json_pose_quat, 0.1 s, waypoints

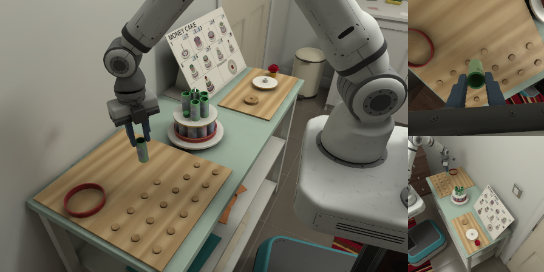R 593 138 937, -2 -2 -100, -66 -75 3, 27. Base. Camera 237 690 1447, 25 -75 -62, -95 -32 0
{"arm": {"position": [0.593, 0.138, 0.937], "rotation": [0.015, 0.935, -0.354, -0.008], "gripper": 0.027}, "base": [0.000, 0.000, 0.000]}

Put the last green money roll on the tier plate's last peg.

{"arm": {"position": [0.598, 0.069, 0.953], "rotation": [0.001, 0.934, -0.357, -0.002], "gripper": 0.024}, "base": [0.000, 0.000, 0.001]}
